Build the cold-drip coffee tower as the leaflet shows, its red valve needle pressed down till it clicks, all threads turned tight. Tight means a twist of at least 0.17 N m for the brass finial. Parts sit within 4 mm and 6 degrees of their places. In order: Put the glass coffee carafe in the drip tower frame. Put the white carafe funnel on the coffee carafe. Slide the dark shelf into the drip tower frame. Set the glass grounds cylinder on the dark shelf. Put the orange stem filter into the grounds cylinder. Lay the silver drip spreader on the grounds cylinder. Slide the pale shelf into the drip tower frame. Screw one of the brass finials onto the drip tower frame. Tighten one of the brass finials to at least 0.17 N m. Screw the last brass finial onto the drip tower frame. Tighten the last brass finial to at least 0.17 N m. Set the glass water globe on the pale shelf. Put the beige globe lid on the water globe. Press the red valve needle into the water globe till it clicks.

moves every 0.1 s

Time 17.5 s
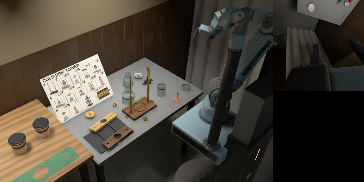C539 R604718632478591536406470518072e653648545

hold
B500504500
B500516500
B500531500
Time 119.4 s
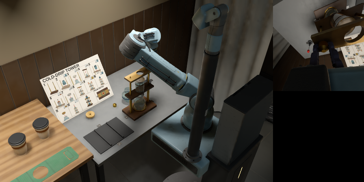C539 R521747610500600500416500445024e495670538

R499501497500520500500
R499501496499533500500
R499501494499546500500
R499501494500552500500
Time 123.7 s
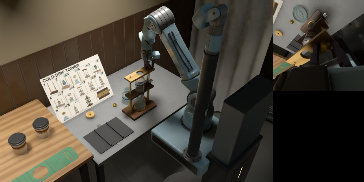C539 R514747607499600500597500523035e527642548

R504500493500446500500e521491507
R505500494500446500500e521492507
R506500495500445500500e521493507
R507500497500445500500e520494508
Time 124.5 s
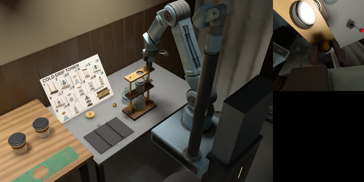C539 R520748604500600500458500591035e545637555

R506500504500446500500
R506500506500446500500
R505500506500447501500
R501499505500460501500
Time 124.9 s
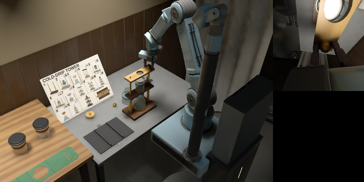C539 R522747606499600500406499534035e552637560

R498500504500479500500
R497500502500493500500
R499500500500498500500
R500500500
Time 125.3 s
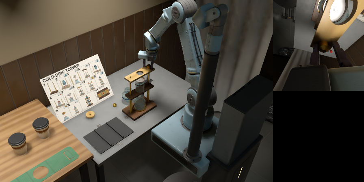C539 R521747607499600500402499522035e554637561

hold
hold
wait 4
R499500500500500500465
hold
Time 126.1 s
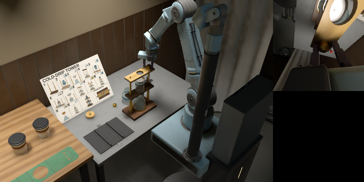C539 R521747607499600500403499522031e553638561

hold
hold
hold
hold
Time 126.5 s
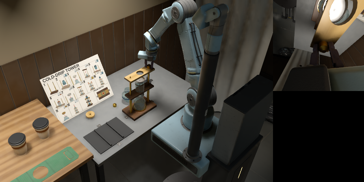C539 R521747607499600500403499522024e553638561

R499500499500508500500
R498501497500529500500e489499493
R497501495499546500500
R496501495499551500500
